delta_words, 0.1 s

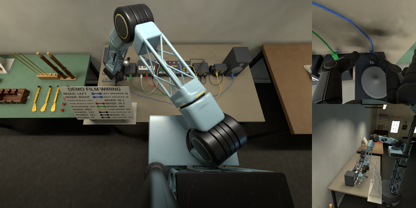R -317 1037 636, -10 92 38, -99 -11 0, 21, tips 0 -23 176, 30 124 157, 0 20 178, -30 122 160. Base. Head 0 69. Camera 1104, 0 93 36, 100 0 0

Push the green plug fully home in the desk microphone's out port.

R right 16 down 3 near 5 tipleft 3t500500500i500500500m500500500r500503497 B500500500 E500499
